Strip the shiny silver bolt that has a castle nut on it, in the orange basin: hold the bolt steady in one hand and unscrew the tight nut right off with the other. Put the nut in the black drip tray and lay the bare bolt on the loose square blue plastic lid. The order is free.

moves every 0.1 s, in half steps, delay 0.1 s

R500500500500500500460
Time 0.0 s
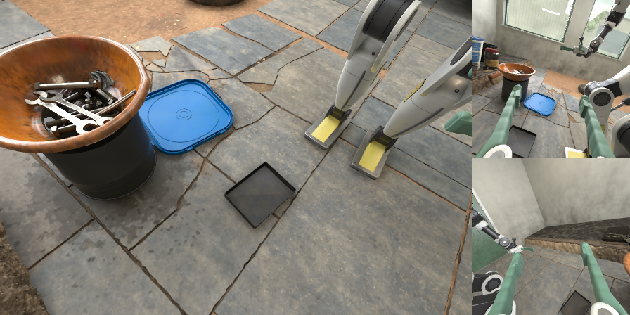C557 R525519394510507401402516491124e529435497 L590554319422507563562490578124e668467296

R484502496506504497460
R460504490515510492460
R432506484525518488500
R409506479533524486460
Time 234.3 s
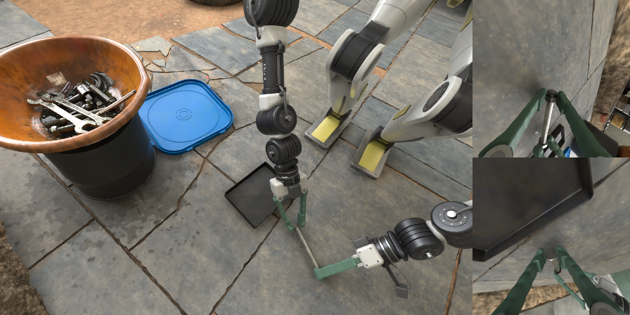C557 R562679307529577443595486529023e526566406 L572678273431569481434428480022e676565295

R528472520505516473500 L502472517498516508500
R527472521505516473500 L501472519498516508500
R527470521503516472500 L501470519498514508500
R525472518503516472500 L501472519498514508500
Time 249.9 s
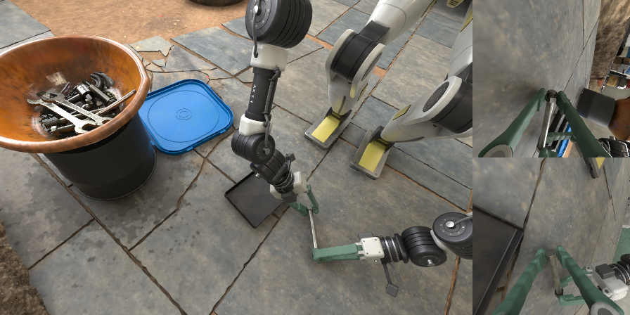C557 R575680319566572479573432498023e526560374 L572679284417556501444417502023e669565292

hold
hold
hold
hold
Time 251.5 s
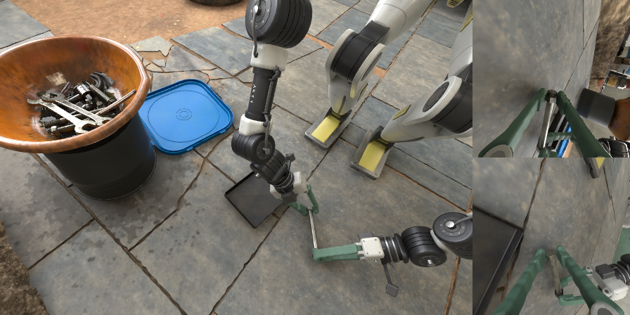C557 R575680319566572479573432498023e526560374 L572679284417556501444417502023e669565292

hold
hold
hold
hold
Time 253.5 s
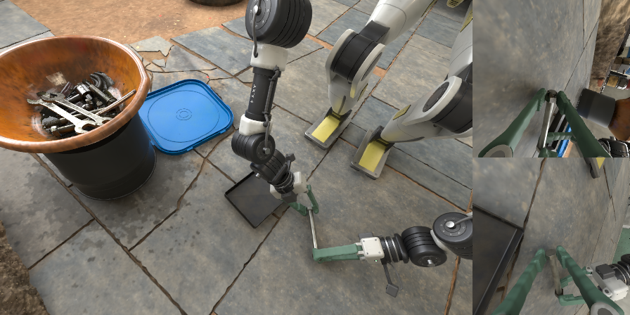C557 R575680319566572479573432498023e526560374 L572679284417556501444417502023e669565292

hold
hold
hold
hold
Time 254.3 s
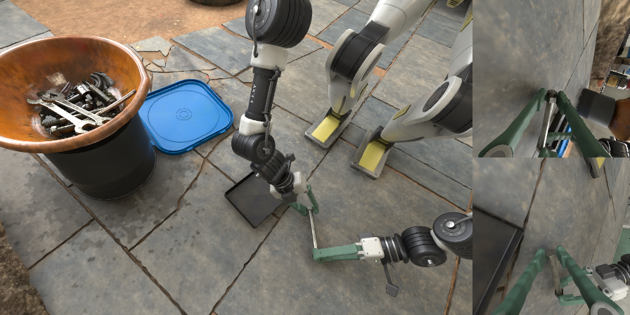C557 R575680319566572479573432498023e526560374 L572679284417556501444417502023e669565292

R498510499499498511500 L500510500501500489500
R498512499500500513500 L501512498500500487500
R497512496499500515500 L501512498500500487500
R496512498 L503514499499500488500
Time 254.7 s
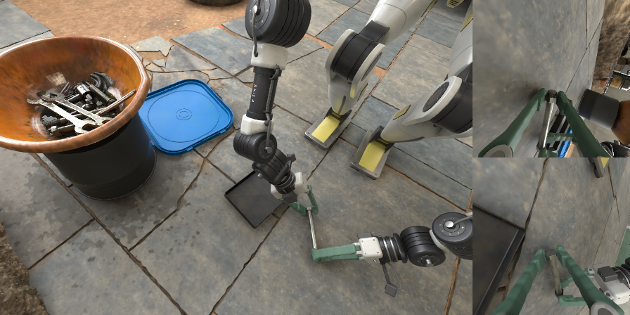C557 R575681319563575479576436497024e526561377 L572681284420560501440420502023e669565292

R494512499 L505514498501500489500
R492514498498498508500 L508516498
R489518499 L512522499500500491500
R487520500499500511500 L514526499
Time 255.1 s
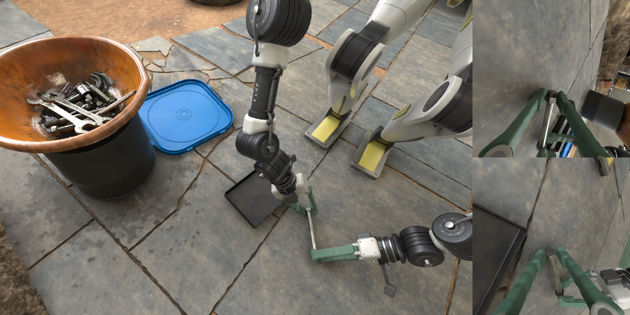C557 R575682319561576479578437498024e527561376 L572681284421561502439421502023e668565292

R485524499 L519532499501500489500
R480528499499500511500 L522536498499500488500
R478532499498500512500 L523540499
hold
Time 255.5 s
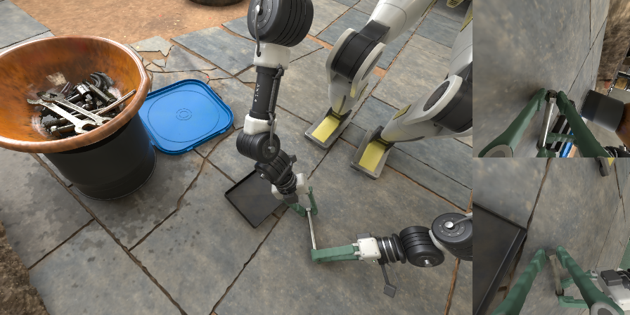C557 R575682319561577480578437498024e527561375 L572681284421562502438421502023e668565292

hold
L523540499500500487500
hold
hold
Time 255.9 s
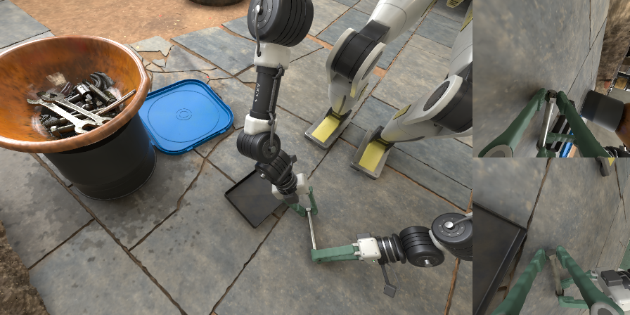C557 R575682319561577480578437498024e527561375 L572681284421562502438421502023e668565291

hold
hold
hold
hold
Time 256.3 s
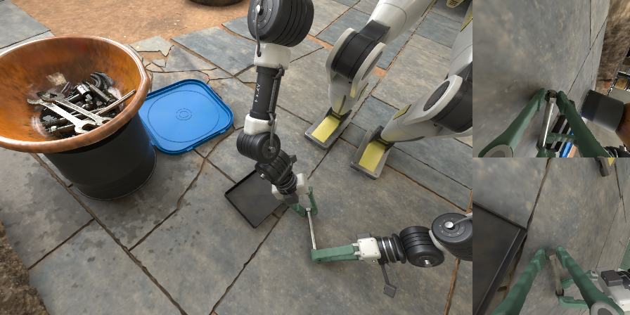C557 R575682319561577480578437498024e527561375 L572681284421562502438421502023e668565291

hold
R478532499
hold
hold
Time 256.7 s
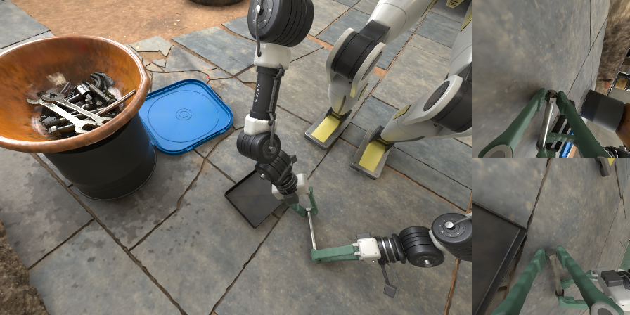C557 R575682319561577480578438497024e527561375 L572681284421562502438421502023e668565291

hold
hold
hold
hold
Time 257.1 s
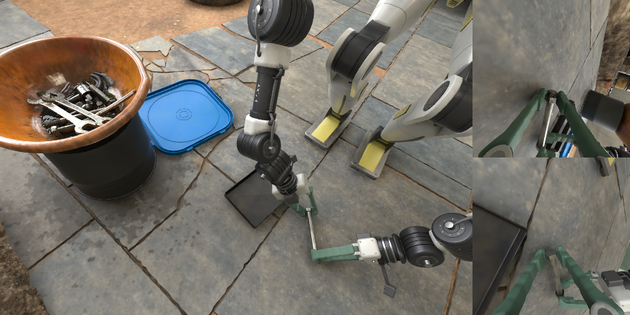C557 R575682319561577480578438497024e527561375 L572681284421562502438421502023e668565291

hold
hold
hold
hold
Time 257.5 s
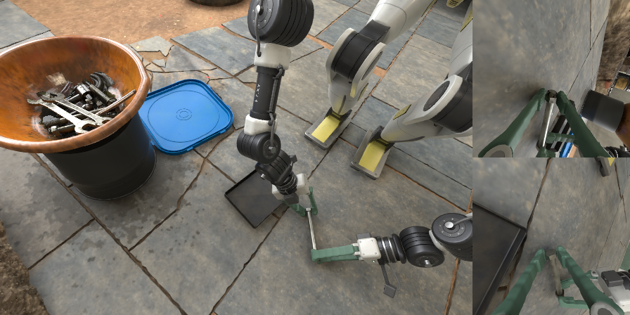C557 R575682319561577480578438497024e527561375 L572681284421562502438421502023e668565291

hold
hold
hold
hold
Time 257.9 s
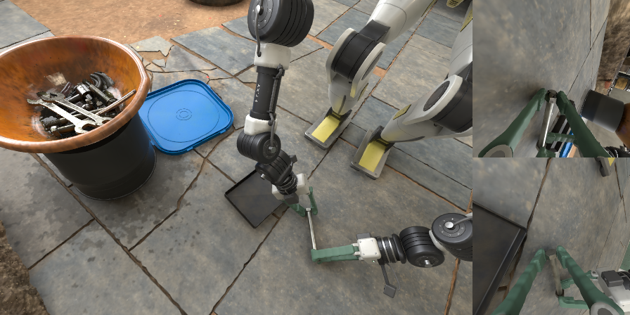C557 R575682319561577480578438497024e527561375 L572681284421562502438421502023e668565291

hold
hold
hold
hold
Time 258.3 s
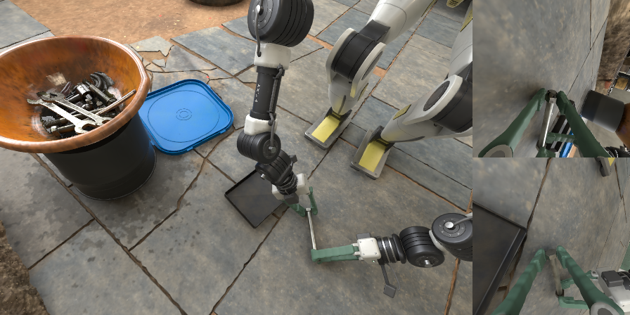C557 R575682319561577480578438497024e527561375 L572681284421562502438421502023e668565291

hold
hold
hold
hold
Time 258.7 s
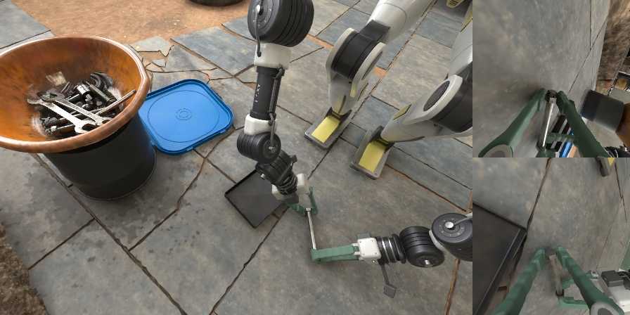C557 R575682319561577480578438497024e527561375 L572681284421562502438421502023e668565291

hold
hold
hold
hold
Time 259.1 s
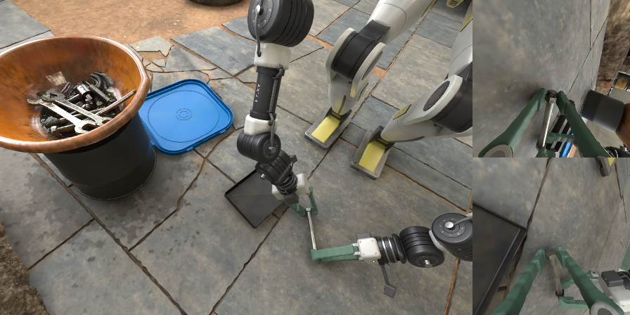C557 R575682319561577480578438497024e527561375 L572681284421562502438421502023e668565291

hold
hold
hold
hold
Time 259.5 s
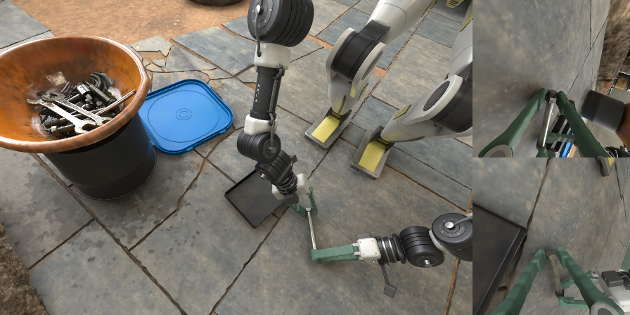C557 R575682319561577480578438497024e527561375 L572681284421562502438421502023e668565291

hold
R475534500 L528544499499500486500
R474536502497500514500 L532548499498500483500
R473538504495500518500 L538552500499500481500
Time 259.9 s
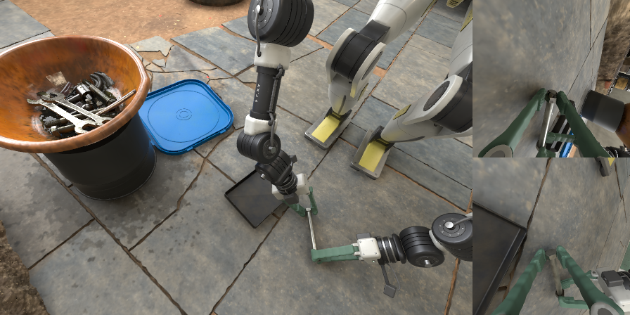C557 R575682319561577480578438497024e527560375 L572682284422562502438422502023e668565291

R470540504497500519500 L543554500498500478500
R468540505497500519500 L546558502500500475500
R468542505496500520500 L551562502499500472500
hold
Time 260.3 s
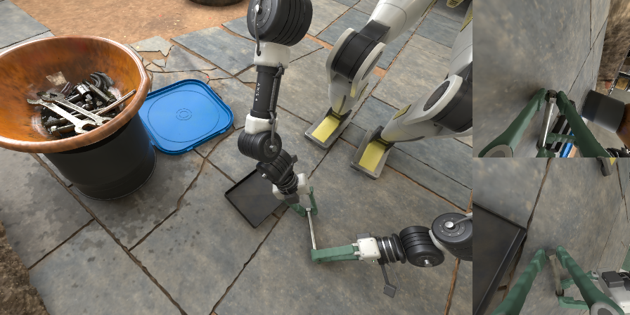C557 R575682319559578480579439497024e527561377 L572682284422563502437422502023e668565291

R467542507
hold
hold
hold
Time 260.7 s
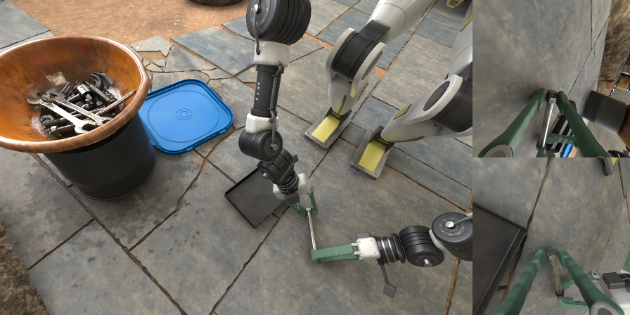C557 R575682319559578480580440497024e526561378 L572682284422563502437422502023e668565291

hold
hold
hold
hold
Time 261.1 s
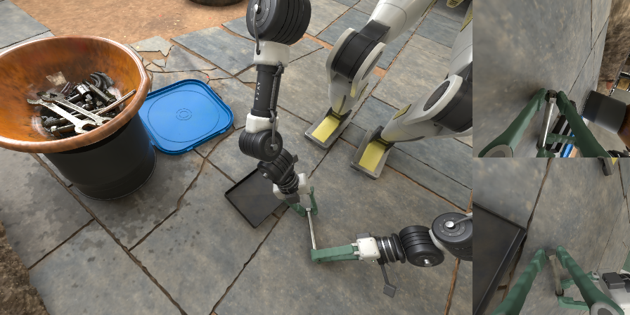C557 R575682319559578480580440497024e526561378 L572682284422563501437422502023e668565291

hold
hold
hold
hold
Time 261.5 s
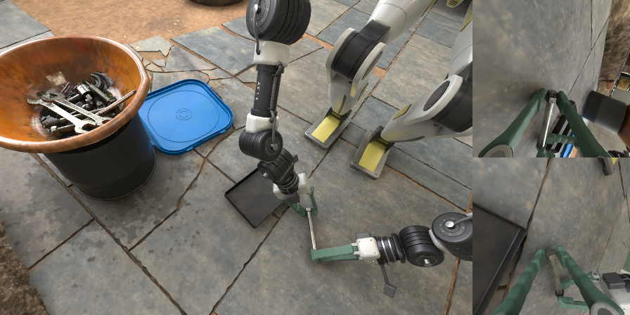C557 R575682319559578480580440497024e526561378 L572682284423563501437423502023e668565291

hold
hold
hold
hold
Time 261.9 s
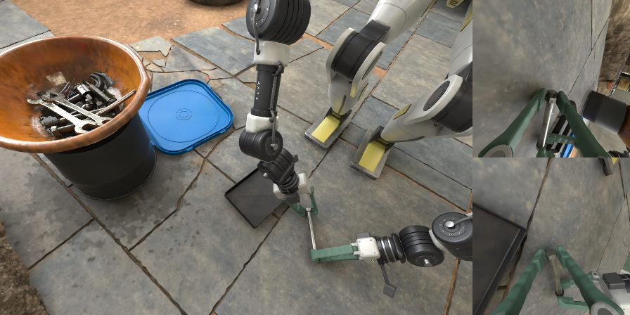C557 R575682319558579480580440497024e526562378 L572682284423563501437423502023e668565291

hold
hold
hold
hold
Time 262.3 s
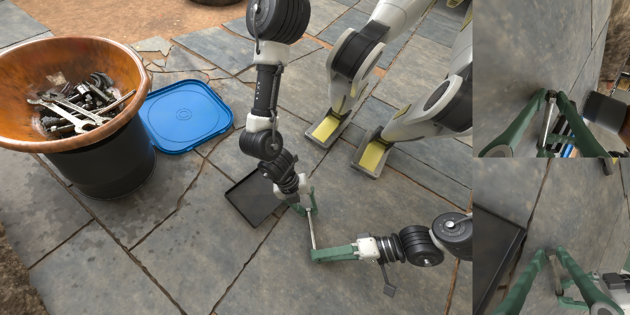C557 R575682319558579480580440497024e526562379 L572682284423563501437423502023e669565291

hold
hold
hold
hold
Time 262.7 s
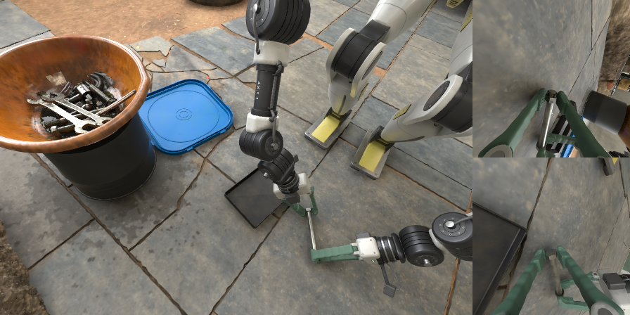C557 R575682319558579480580440498024e526562379 L572682284423564501436423502023e669565291

hold
hold
hold
hold
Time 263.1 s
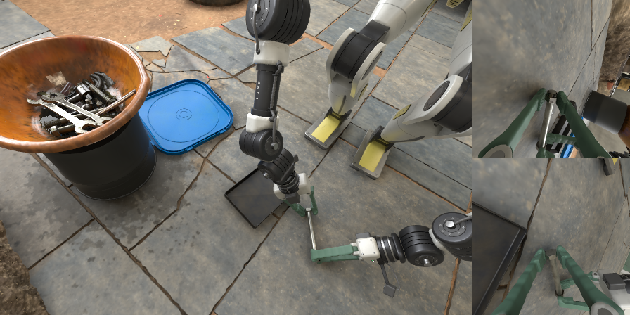C557 R575682319558579480580440498024e526562379 L572682284423564501436423502023e669565291

hold
hold
hold
hold
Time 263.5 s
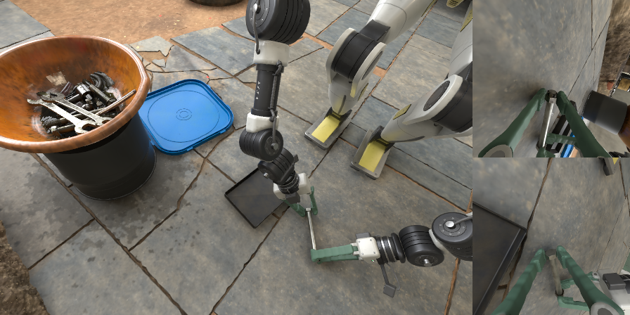C557 R575682319558579480580440498024e526562379 L572682284423564501436423502023e669565291

hold
hold
hold
hold
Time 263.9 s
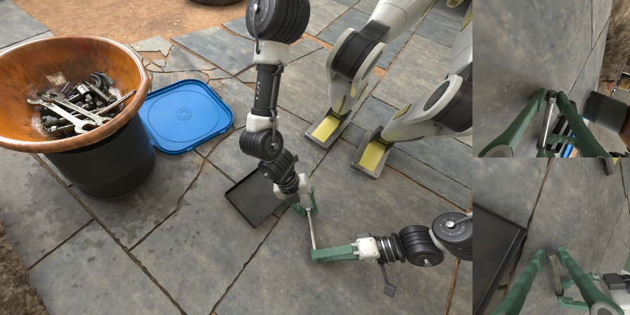C557 R575682319558579480580440498024e526562379 L572682284423564501436423502023e669565291

hold
hold
hold
hold
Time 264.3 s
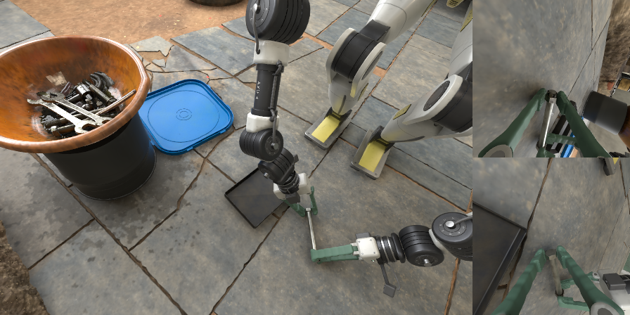C557 R575682319558579480580441498024e526562379 L572682284423564501436423502023e669565291

hold
hold
R467544507 L554562502
R466546509
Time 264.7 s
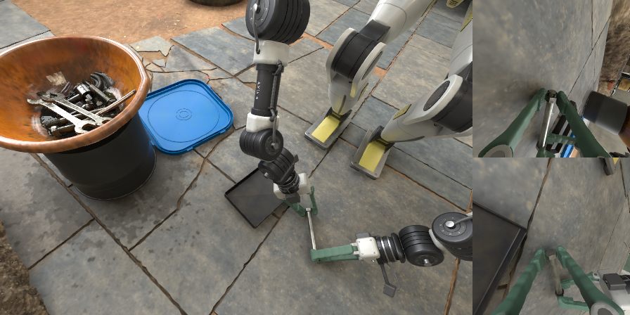C557 R575682319558579480580441498024e526562379 L572682284423564501436423502023e669565291

R465548511 L554564502
R463550510 L555564503
hold
R500504500501500498500 L500506500501500498500
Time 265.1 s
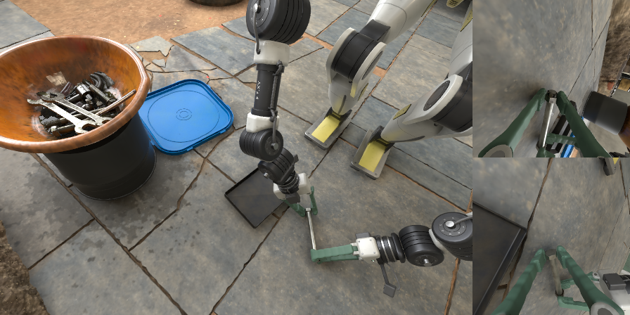C557 R575682319558579480580440498024e526562378 L572682284423564501436423502023e669565291

hold
hold
hold
hold
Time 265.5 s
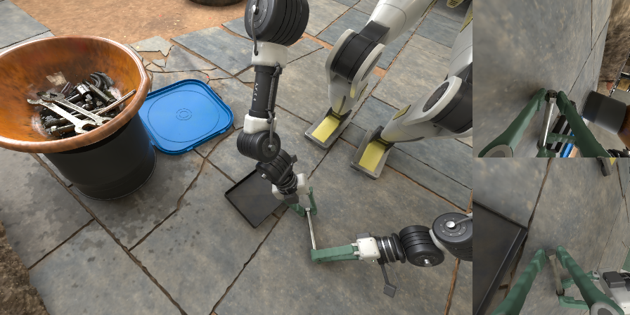C557 R574682319559578480579439497024e526561378 L572681284422563501437422501023e669565291

hold
L500508500501500498500
hold
hold
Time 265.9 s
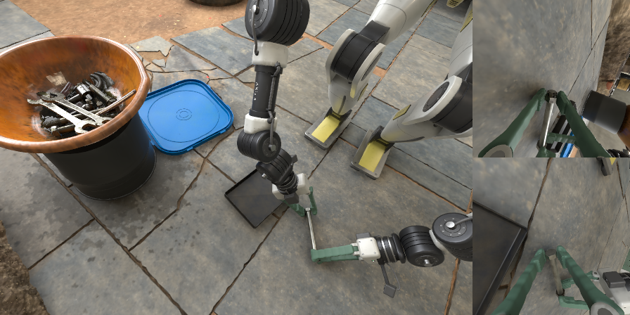C557 R574682319559578480579439497024e526561378 L572681284422563502437422502023e669565291

hold
hold
hold
hold
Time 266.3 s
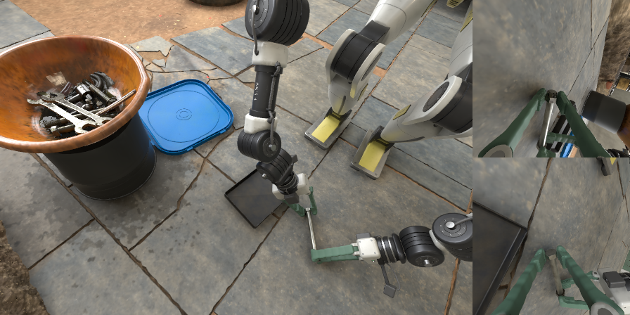C557 R574682319559578480579439497024e526561378 L572681284422563502437422502023e669565291

hold
hold
hold
hold
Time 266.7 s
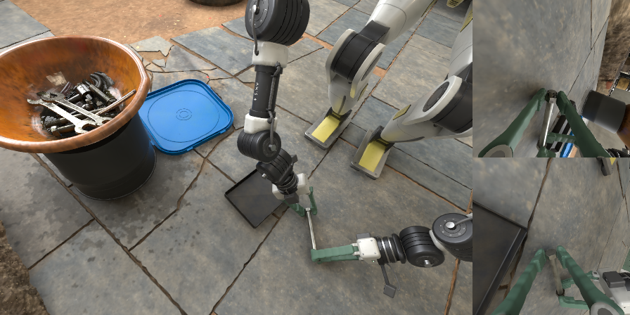C557 R574682319559578480579439497024e526561378 L572681284422563502437422502023e669565291

hold
R497512501499498506500 L506516501499500493500
R494518503497498510500 L513524500501500489500
R489522503496500512500 L522532501500500487500
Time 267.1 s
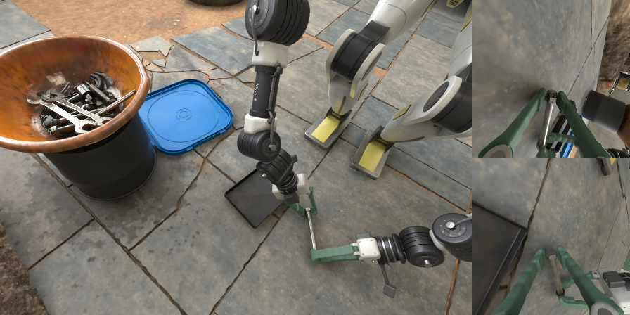C557 R574682319559578480579439497024e526561378 L572682284422563502437422502023e669565291

R484528505497500514500 L527540501501500482500
R479532505497498514500 L534546500501500480500
R477536506497498514500 L538552500501500480500
R474538506496498516500 L543556500501500478500
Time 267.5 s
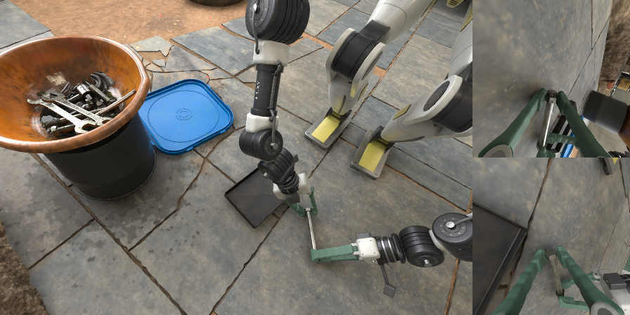C557 R574682319558579480580441497024e526562379 L572682284423564502436423502023e669565291

R471540507 L546560500
R470542509495500518500 L547562501501500478500
R468544508 L550564500
hold
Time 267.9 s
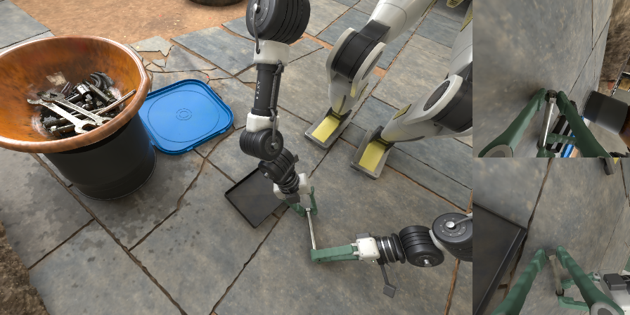C557 R575682319557580480581441497025e526562380 L572682284423564502436423502023e668565291

hold
hold
hold
hold
